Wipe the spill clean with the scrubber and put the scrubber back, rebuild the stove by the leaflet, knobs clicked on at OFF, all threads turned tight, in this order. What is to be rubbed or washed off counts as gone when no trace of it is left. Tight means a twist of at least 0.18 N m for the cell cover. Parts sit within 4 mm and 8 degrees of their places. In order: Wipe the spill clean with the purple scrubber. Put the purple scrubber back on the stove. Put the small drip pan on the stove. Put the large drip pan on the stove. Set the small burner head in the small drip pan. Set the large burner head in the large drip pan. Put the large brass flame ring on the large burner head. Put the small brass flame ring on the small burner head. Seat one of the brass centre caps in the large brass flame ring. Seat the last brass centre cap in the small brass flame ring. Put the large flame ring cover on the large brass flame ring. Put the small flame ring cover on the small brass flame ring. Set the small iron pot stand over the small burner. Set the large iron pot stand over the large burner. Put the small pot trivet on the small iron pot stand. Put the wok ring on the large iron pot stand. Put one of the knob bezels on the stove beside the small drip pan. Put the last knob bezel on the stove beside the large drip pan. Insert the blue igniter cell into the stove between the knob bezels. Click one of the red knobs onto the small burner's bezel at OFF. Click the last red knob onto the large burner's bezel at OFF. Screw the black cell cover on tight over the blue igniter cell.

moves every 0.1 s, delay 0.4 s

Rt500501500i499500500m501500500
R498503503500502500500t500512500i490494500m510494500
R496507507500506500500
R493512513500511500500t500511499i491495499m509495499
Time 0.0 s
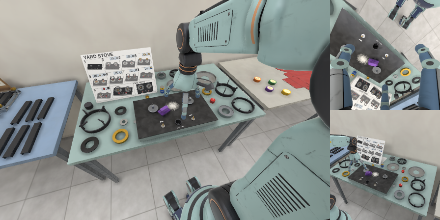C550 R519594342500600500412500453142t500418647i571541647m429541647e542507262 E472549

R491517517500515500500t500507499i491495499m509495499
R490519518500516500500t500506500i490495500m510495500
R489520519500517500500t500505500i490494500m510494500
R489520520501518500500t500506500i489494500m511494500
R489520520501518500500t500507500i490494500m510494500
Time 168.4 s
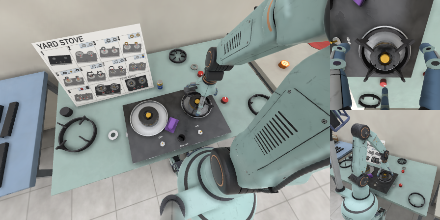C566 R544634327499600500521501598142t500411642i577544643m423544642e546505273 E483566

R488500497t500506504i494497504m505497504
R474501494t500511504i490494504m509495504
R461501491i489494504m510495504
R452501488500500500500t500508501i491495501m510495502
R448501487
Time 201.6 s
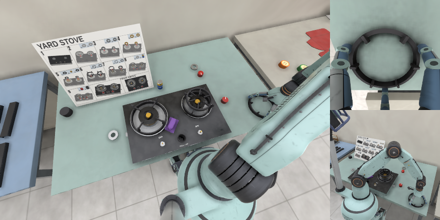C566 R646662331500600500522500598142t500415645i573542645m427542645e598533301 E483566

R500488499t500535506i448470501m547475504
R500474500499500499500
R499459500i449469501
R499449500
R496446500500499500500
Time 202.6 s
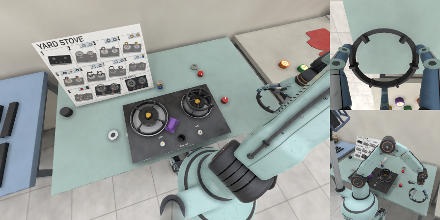C566 R645640331501600500521500598142t500416645i570540646m429540646e588522294 E483566

R448491505500495500500
R447495505500496501500
R446498503500496501500
R446500501500495501500
R446500500500495501500
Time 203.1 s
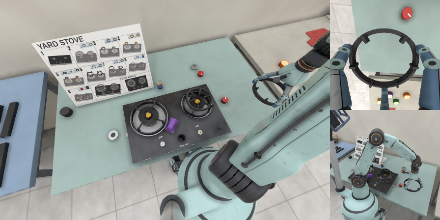C566 R625623333501600500514500599142t500416645i570540646m429540646e570511286 E483566

R446499499500495501500
R446499498500496501500
R446500497500496501500
R446500496500495501500t500536506i451468501m546475504
R447499495500495501500
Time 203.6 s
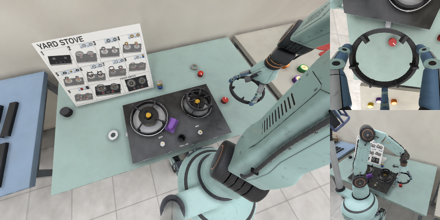C566 R596622334501600500505500600142t500416645i570540646m429540646e556506277 E483566

R447499494500496501500
R446500493500496501500
R447500492500495501500
R447499491500495501500
R446499489500495501500
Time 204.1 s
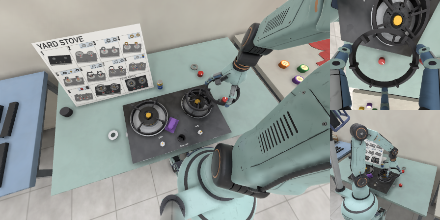C566 R566622332501600500497500600142t500416645i570540646m429540646e548503267 E483566

R447500488500495502500
R447500487500496502500
R447500486499496501500
R447499485499495501500t500537506i452467501
R447499484500495501500
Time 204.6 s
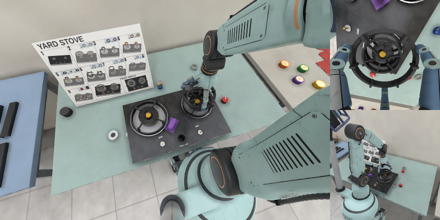C566 R537622326502600500488500599142t500416645i570540646m429540646e547502261 E483566

R448500483500495501500
R448500482499496501500
R450502482499496501500
R452505482500495502500
R460511484500496502500m544475504
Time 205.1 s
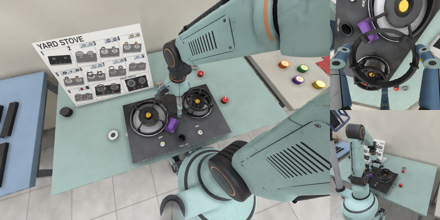C566 R508622318501600501480500598142t500416645i570539646m429540646e546502264 E483566

R471517488499497501500
R483518494
R493515498500499501500
R499508499500499501500
hold
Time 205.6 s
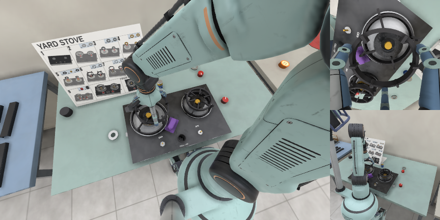C566 R483624308501600501472499596142t500416645i571539646m429540646e538505270 E483566

hold
hold
hold
R499500500
R499501502
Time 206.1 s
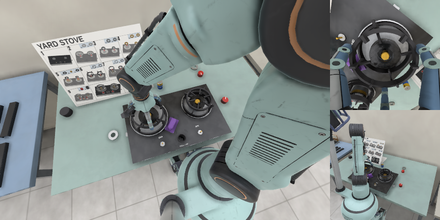C566 R479631306500600500470500595142t500415645i571539646m429540646e532507274 E483566

R499503502499500501500t500538506m543474504
R500504501
R500504500500500500500
R500504500i453467501
R500504500
R500505500
R500504500
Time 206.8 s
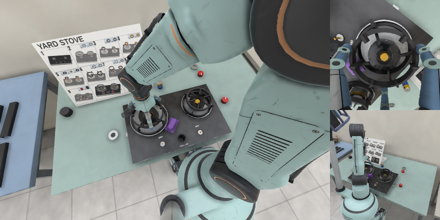C566 R479632306499600499470500595142t500415645i570539646m429540646e531507275 E483566

R500499500
hold
hold
hold
hold
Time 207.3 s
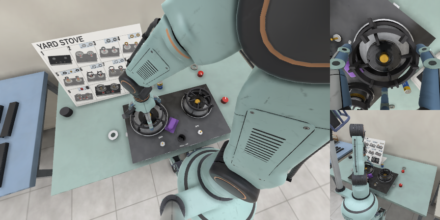C566 R478635307499600500470500595142t500415645i571539646m429540646e529508276 E483566

hold
R500500500t500535507i457471503m538477505
Rt500516505i481487505m517490505
Rt500499500i501500500m499500500
Rt500498500i502501500m498501500
Rt500496499i504502499m497502499
Rt500493496i507505496m493505496
Rt500495497
Rt500499498i503503497m497503497
Rt500502500m500501499
Rt500502501m501500500
Rt500501501
R500496500
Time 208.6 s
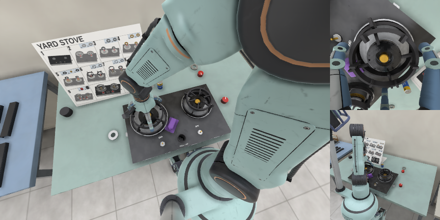C566 R478635307499600500470500595142t500407641i578544643m422544643e530508276 E483566

R501490500
R501486500
R500485500
R499489500
hold
hold
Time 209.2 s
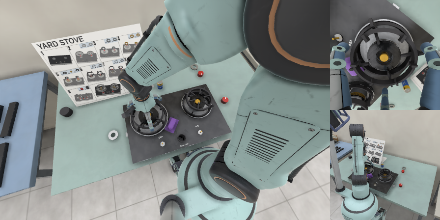C566 R479632307499600500470500595142t500410642i578545641m422545642e531507275 E483566

R503490503500501500500t500503502i499500501m501499501
R507479508500503500500t500513505i491495505m510495505
R515478519500504500500
R522486531500504500500t500510503i491495504m509495504
R527495538500505499500i491495502m510494502
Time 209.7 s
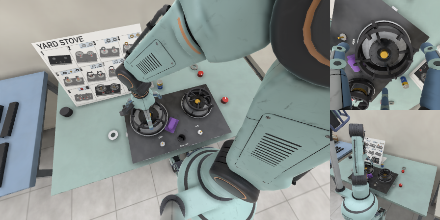C566 R478628307499600500470500595142t500410642i578545641m422545642e533506273 E483566

R529504540500505499500t500502500i488493501m511493501
R530510540500505499500t500502499i489494500m510494500
R529512540501505500500t500507500i490495500m509495500
R529514540501506500500t500510500i490495500m509495500
R529514540501506499500t500510500i490494500m509495500
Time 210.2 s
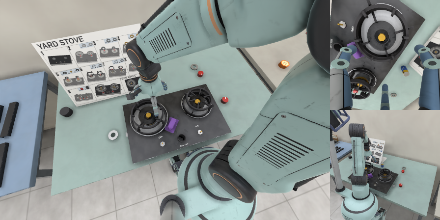C566 R487620319499600499477500597139t500423647i568539646m433539647e539505272 E483566

R529514540501505499500t500508500i490494500m509495500
R528514539501505499500t500508500i490494500m509495500
R529515540501505499500t500508500i490494500m510494500
R529514539500505499500t500509500i490494500m510494500
R529514539500505500500t500509500i496497500m509495500
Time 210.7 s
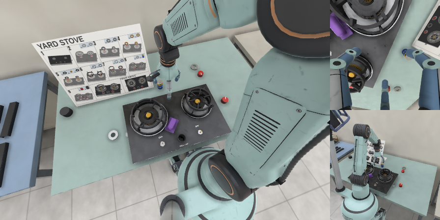C566 R504626342499600499487501599108t500434647i551530647m448530647e537509283 E483566

R529514540501505500500t500509500i496497500m504497500
R529514540501506499500t500509500i497498500m503498500
R528514539501506499500t500511500
R528514540501505500500t500507499i489494498m512493497
R529514540501505500500i499500500m501500500
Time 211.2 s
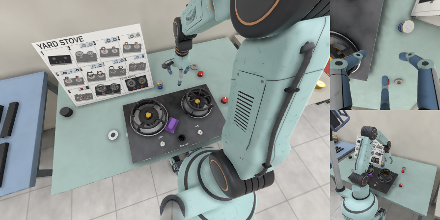C566 R519634364499600499496501600078t500446647i538522647m462522647e538517298 E483566

R529514540501505499500t500502500m499501500
R528514538501505499500
R527517537501505500500
R525520534501505500500
R518523525501504499500
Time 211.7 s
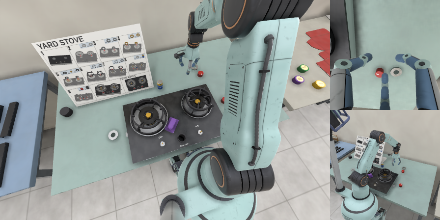C566 R535641386499600499507501600058t500459646i531517646m470517646e542530315 E483566

R511524516501503499500
R505519508501502500500
R502514502
R500507500
R499503500
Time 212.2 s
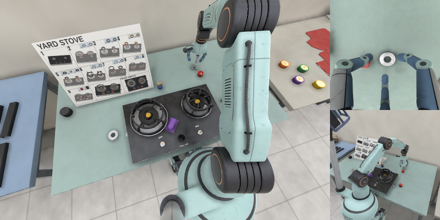C566 R548652404500600499516501599064t500460647i534520647m466520647e548547328 E483566

hold
hold
hold
hold
R501502500
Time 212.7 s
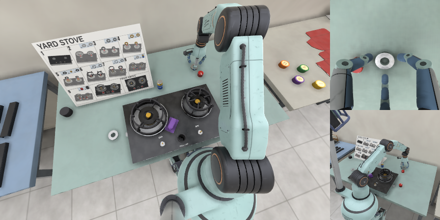C566 R550658407500600500517500598064t500460647i534520647m466520647e549552331 E483566

R502504500
R502505500
R501506500
R500506500
R500505500
R500505500
R500506500
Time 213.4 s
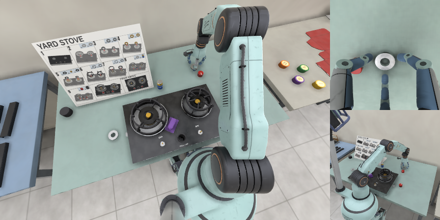C566 R550660407500600500517500598064t500460647i534520647m466520647e549553331 E483566

R500506500
R500500500
hold
R500500500
hold
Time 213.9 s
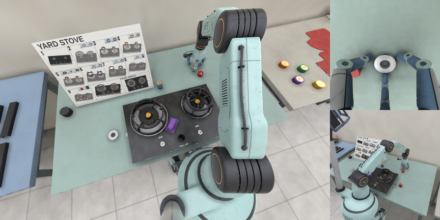C566 R550662407500600500517500598063t500460647i534519646m466520647e549554332 E483566

hold
hold
R500502500
R500504500
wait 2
Rt500512500i490494500m510494500
hold
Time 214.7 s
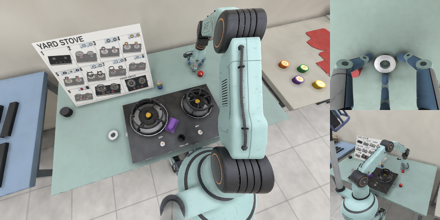C566 R550662407500600500517500598064t500460647i534520647m465520647e549554332 E483566

Rt500512500i489494500m511494500
R500504500t500504499i496498499m504498499
Rt500505498i494496498m506496498
hold
R500503500
R500501500i494497498m506497498
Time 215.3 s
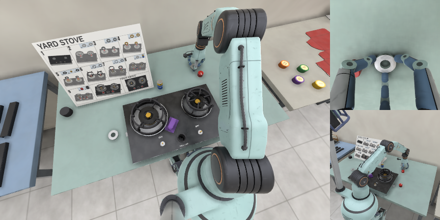C566 R550662407500600500517500598048t500469647i528516647m472516647e549554332 E483566

R500498500
R500493499
R500487499
R500481500
R500474501
R500467500
R500467500
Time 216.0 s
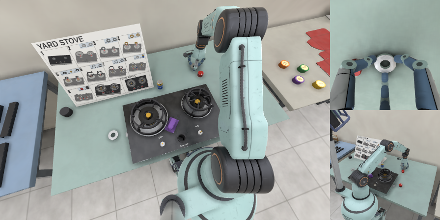C566 R550660406500600500517500598047t500469647i528516646m473515647e549553332 E483566

R500471500
R500480500
hold
hold
hold
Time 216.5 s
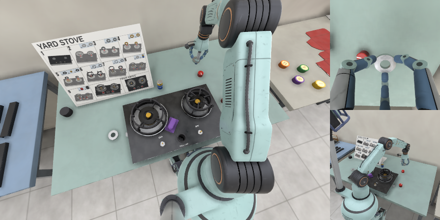C566 R550645407500600500517500598047t500469647i528516646m473515647e549546328 E483566

R500500500
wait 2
B497501504
B490504516
B480508533
B470511548
B462513559
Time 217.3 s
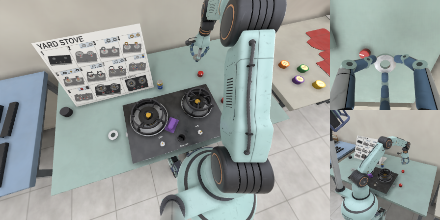C566 R550641407500600500517500598047t500469647i528516646m473515647e549544326 E483566

B458515566
B457515567
B461513561
B467511552
B476509539
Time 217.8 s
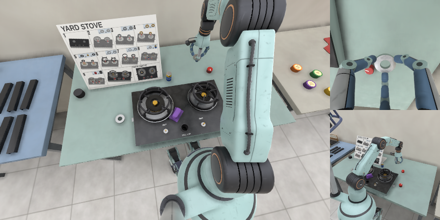C566 R550641406500600500517500598047t500469647i527516646m473516647e550544326 E483566

B486506523
hold
hold
hold
hold
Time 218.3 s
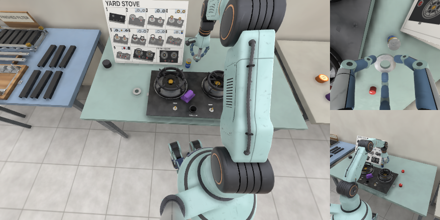C566 R550641407500600500517500598047t500469647i527516646m473515647e549544327 E483566

hold
hold
hold
R496498489
R492495475
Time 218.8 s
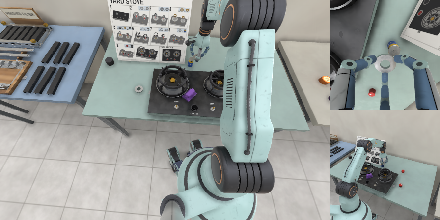C566 R550641407500600500517500598047t500469647i527516646m473515647e549544326 E483566

R489491463
R489490455i495496498
R491489451
R493488449
R496488448
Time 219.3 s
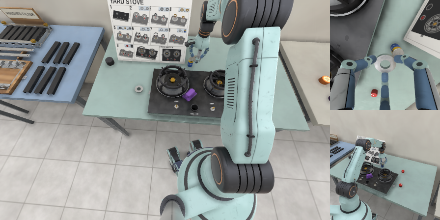C566 R549640401500600500517500598047t500469647i527516646m473515647e548539323 E483566

R500488448
R504488449
R508488450
R513489451
R518489451
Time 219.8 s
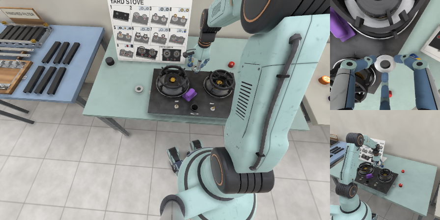C566 R545634375500600501517499598047t500469647i528516646m473516646e546520304 E483566

R522491453
R525494454
R526501455
R525509458
R521521465
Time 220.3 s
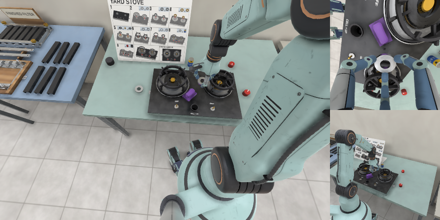C566 R550628348500600501517499598047t500469647i528515646m473516646e547507282 E483566

R514532475
R508535486
R503532495
R501524499
R500515500
